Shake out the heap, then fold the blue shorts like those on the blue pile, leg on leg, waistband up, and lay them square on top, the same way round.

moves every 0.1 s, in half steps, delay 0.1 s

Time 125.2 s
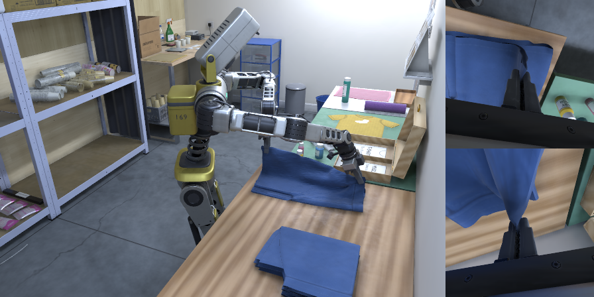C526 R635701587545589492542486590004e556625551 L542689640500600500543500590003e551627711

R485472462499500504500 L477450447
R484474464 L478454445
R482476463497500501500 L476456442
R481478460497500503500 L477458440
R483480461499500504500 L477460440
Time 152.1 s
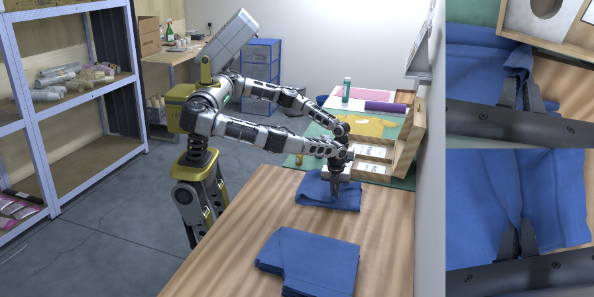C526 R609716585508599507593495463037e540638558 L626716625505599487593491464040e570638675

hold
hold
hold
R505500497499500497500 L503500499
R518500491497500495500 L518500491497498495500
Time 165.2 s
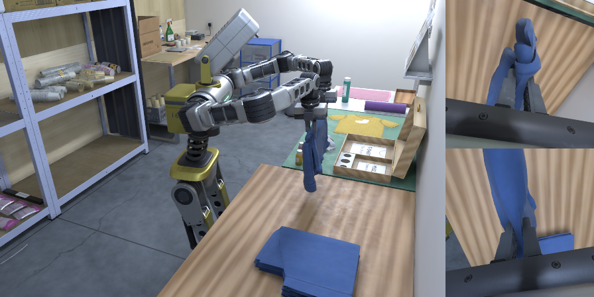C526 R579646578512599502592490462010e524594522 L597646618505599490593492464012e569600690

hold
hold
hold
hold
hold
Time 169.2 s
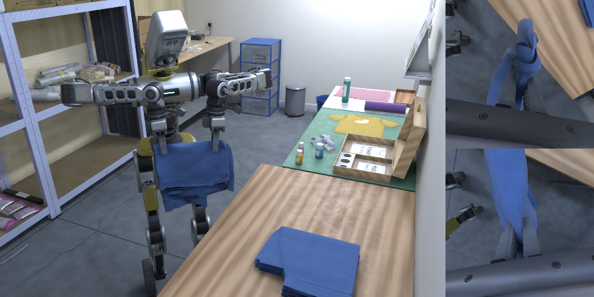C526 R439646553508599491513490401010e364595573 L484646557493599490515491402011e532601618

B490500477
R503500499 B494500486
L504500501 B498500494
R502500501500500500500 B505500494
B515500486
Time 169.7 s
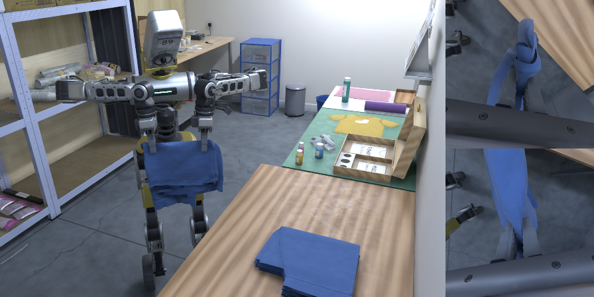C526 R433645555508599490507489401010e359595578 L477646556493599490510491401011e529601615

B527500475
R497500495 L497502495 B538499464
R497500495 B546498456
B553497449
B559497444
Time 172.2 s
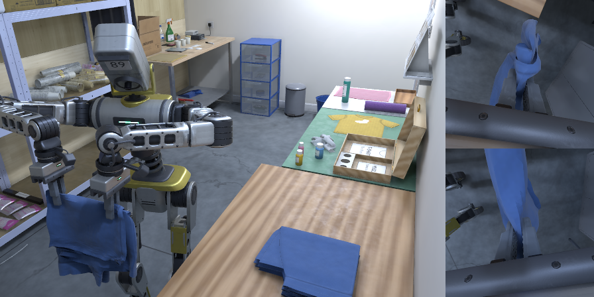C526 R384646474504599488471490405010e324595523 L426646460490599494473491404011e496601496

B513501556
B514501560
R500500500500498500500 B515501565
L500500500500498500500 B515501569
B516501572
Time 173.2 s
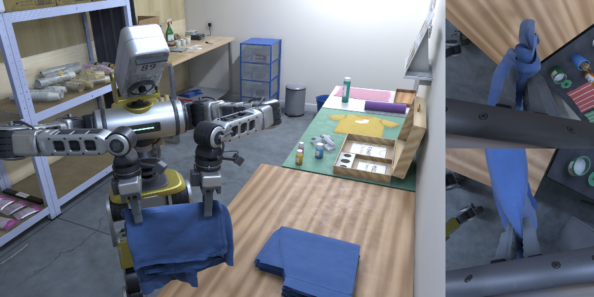C526 R449646455509599492525490404010e372595465 L492646464494599490527491404011e533601531

B519502583
B519501584
B519501583
B519501582
B519502581
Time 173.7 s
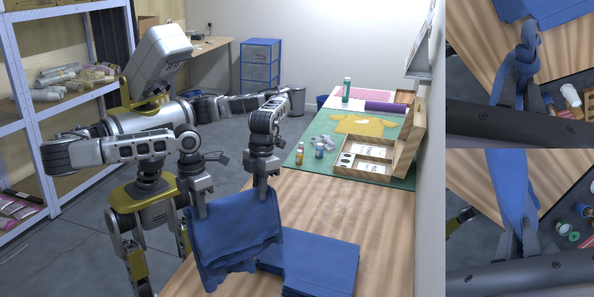C526 R493646461512599496557490418010e413594446 L530646485498599488559491419011e545601559

B518502579
B517501577
B517501575
B517501572
R500500500 B516501568
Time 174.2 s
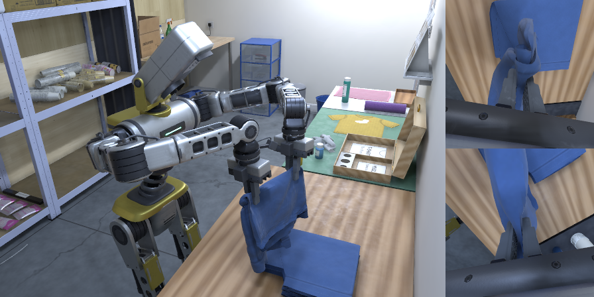C526 R525646478512599499578490438009e454594440 L554646512502599488579491440011e547601587

B514501564
B513501560
B513500555
B512500550
R499500497 L501500498 B510501545
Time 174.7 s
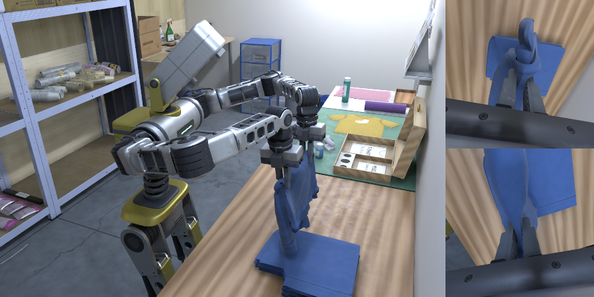C526 R544646495512599502589490455009e485595444 L566646533504599489590491457011e543601608

B509501540
B508500535
B507500529
L499498497 B505500522
R498498499 B503500516
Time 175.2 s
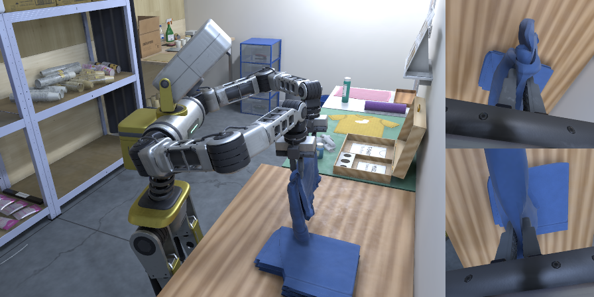C526 R554646507512599503594490466009e502595449 L571646548505599489594492468011e539601619

R499498497 L499498497 B502500510
R499498497
hold
hold
hold
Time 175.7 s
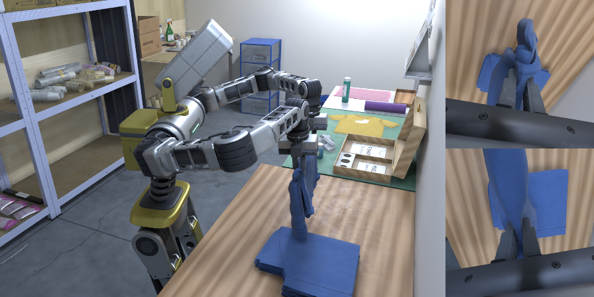C526 R555646509512599503594490468009e504595450 L571646550506599490595491470011e538601621

hold
hold
hold
hold
hold
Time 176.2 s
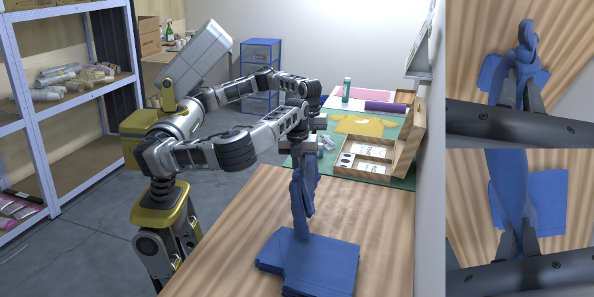C526 R555646509512599503594490468009e504595450 L571646550506599490595491470011e538601621

hold
hold
hold
hold
hold
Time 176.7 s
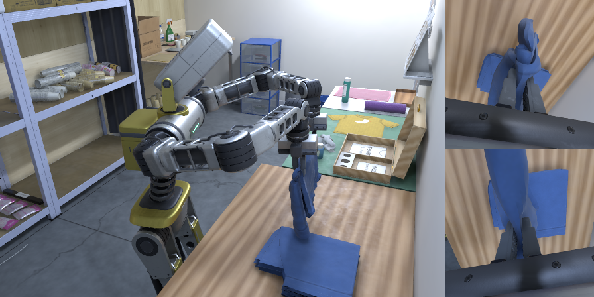C526 R555646509512599503594490468009e504595450 L571646550506599490595491470011e538601621

hold
R502500486497492501500 L493498489497492501500
R507500471497484503500 L483498480497484503500
R510500463497480503500 L479500472496482505500
R510500461495478503500 L478498470494480505500
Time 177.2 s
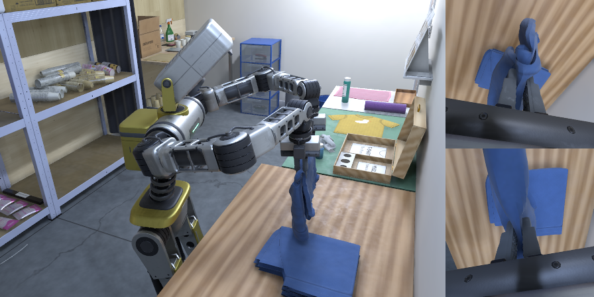C526 R556646503510599503597491477009e503596448 L569646546505599488598493479011e539601619

R511500459492478504500 L476498469494478505500
R511500459492476504500 L473500466494476505500
R511498457492474504500 L472500462494474506500
R512500456494474505500 L471500459494474506500
R514500454494472505500 L470500457494472506500e502488473
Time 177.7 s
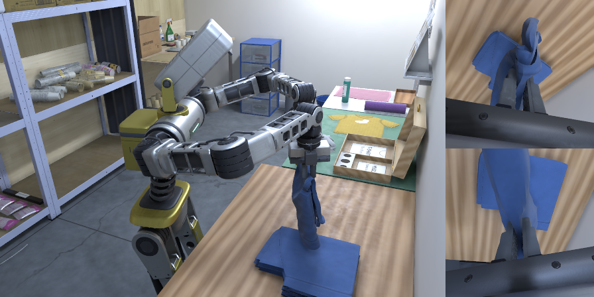C526 R560646492506600499600494501009e502597446 L561646536503599484600497502011e540600614

R514500454492470506500 L469500452494472506500
R514502454490470505500 L468500450492470506500
R516502455492470506500 L468500448492470506500
R516502455492468506500 L467502445492470506500
R514504456492466504500 L466502443493468508500
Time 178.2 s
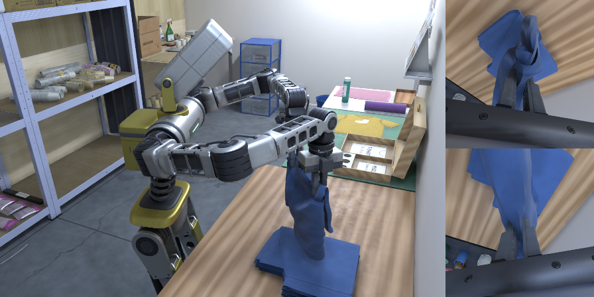C526 R564646479502600493596501529009e502599445 L552647522503598478595504530011e540598605

R514504456491466503500 L466502441491468508500
R516504457490468505500 L467504437492468506500e497492455
R515506461492468506500 L469506438492468506500e495488450
R512508462492468506500 L470504436491468508500
R511508464492468506500 L470506436491468508500
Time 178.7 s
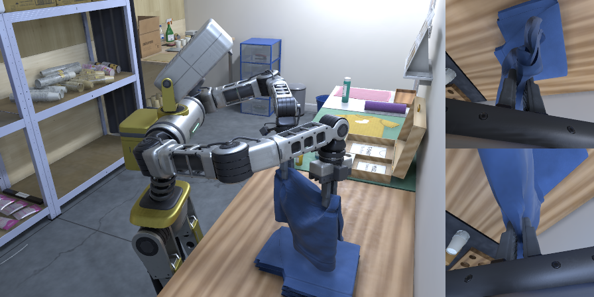C526 R568648467500599485580509559009e503600445 L543648503503596472579515559011e540597592

R513508466490468505500 L472508437492468506500
R510510468492468504500 L474510437494470506500
R508510469492470504500 L476510438494472506500
R507510471492472504500 L478510438492472506500
R507510473492472504500 L479510441492472506500e482498450
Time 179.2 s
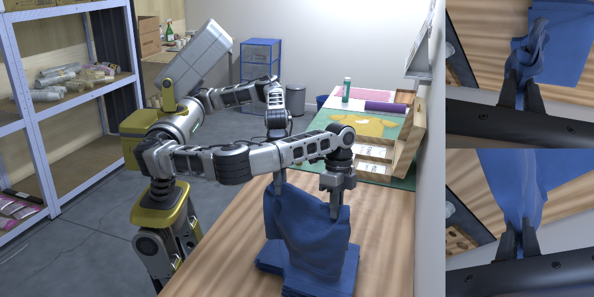C526 R571651458501597478560518578009e503601445 L536652485506594467559523577011e537598577

R505512477494474505500 L480510443494474505500
R503512476494476505500 L481510446494476505500
R503512478494476505500 L485512449494478505500
R504512482495478503500 L488512452494480505500
R501512484495480503500 L487510456495480503500
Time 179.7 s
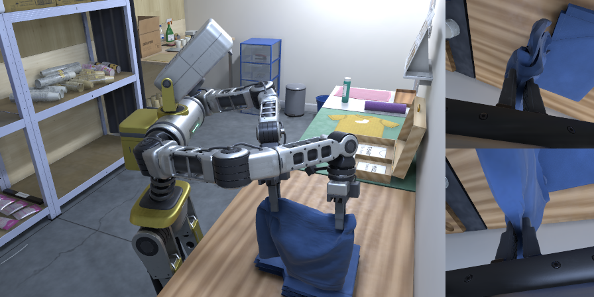C526 R572654453502596473542523588009e502603444 L532655472508593465542529586011e531600563

R500510485495482503500 L489510461495482503500
R501506492 L495506477
hold
hold
R499498502500498500500
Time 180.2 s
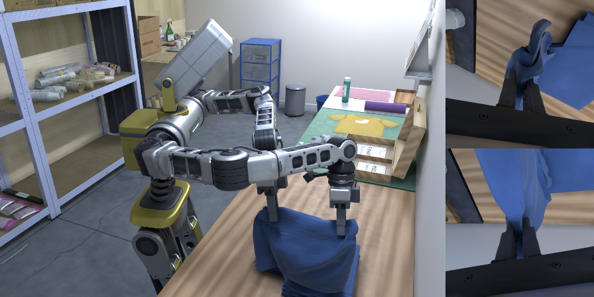C526 R572656451503596472535526590009e502603443 L530656467510593464534531589011e528601559

hold
hold
hold
hold
hold
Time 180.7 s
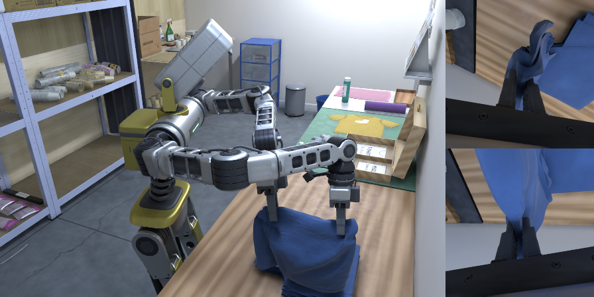C526 R572656451503596472534526590009e502603443 L530656467510593464535531589011e528601559

hold
hold
hold
hold
hold
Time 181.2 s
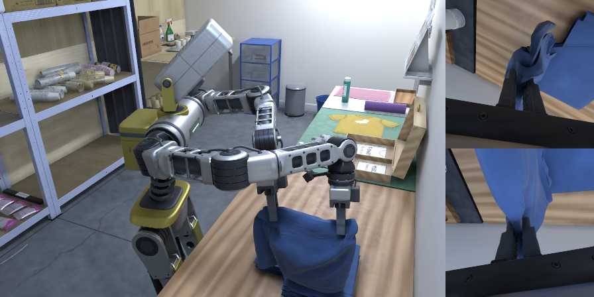C526 R572656451503596472535526590009e502603443 L530656467510593464535531589011e528601559

hold
hold
hold
hold
hold
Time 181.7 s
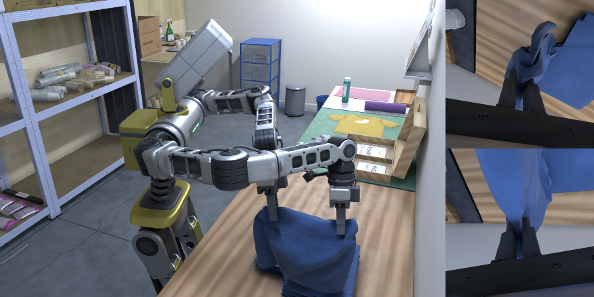C526 R572656451503596472535526590009e502603443 L530656467510593464535531589011e528601559

hold
hold
hold
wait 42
R499500497 L499500497
R493500489497500501500 L491500489496498501500
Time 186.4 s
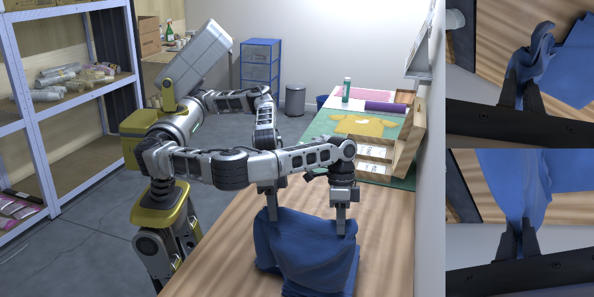C526 R571656450503596471535526590009e501603443 L530656466510592463534531589011e528601558

R488502479496500501500 L483500480492498504500
R484504478496500501500 L481502479492500504500
R486504483497500503500 L485504483492500504500e497500497
R491508489495500503500 L489506488491500503500
R495512494 L495510496491500503500
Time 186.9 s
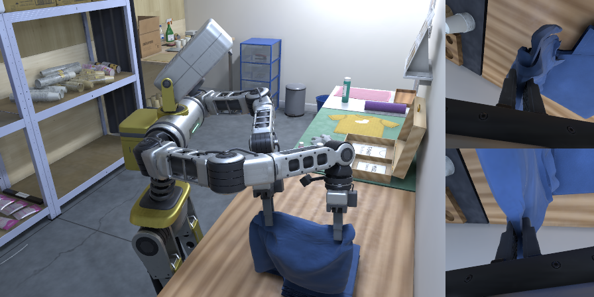C526 R568657446501595468535530589009e499604440 L526657462507590457533538586011e528602557

R501516504496498501500 L500516506
R505520512496498501500 L505520512496498501500
R508522521496498501500 L509520519
R511522525496500501500 L511520525497500501500
R514522528496500501500 L512520527497500501500
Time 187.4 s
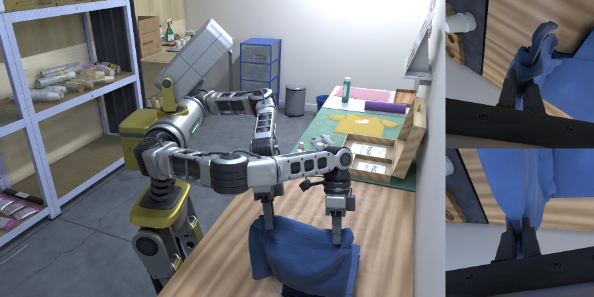C526 R569663450501593464534533588009e502606443 L528663465507588454532542585011e532605562

R516520528496498501500 L514520530
R514518528494498500500 L514518530496500499500
R512516529 L512516529
R514516530496500499500 L514516530497498501500
R514518528494498498500 L514518530497498501500e513500531
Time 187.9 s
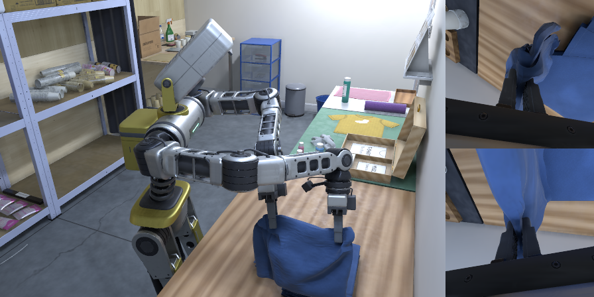C526 R573668458501592461534537587009e508608450 L532668473507587451531545584010e536607571

R514520528e519504527 L514520530496500501500
R514520528496498499500 L512518527496500501500
R514522528496498499500 L512522527496498501500
R513526525496498499500 L512524527496498499500
R513526525496498499500 L511526526496500501500
